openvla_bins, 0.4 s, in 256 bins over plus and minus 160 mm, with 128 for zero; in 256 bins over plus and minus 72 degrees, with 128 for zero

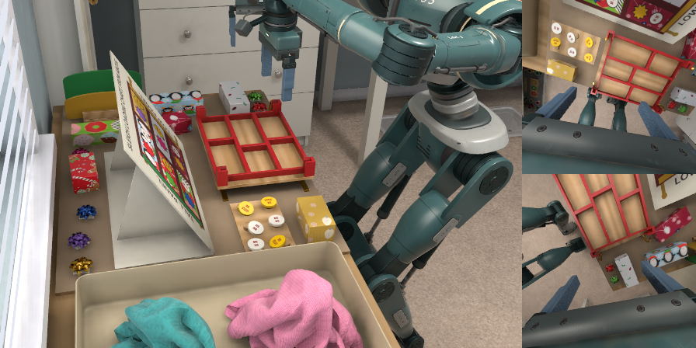R -7 -326 1480, -3 83 56, -100 2 -8, 110. L 32 -191 1262, -4 82 56, -33 -54 77, 110. Base. Camera 817, 4 -82 -56

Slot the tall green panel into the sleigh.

128 128 128 128 128 128 255 128 128 128 128 128 128 255 148 93 132
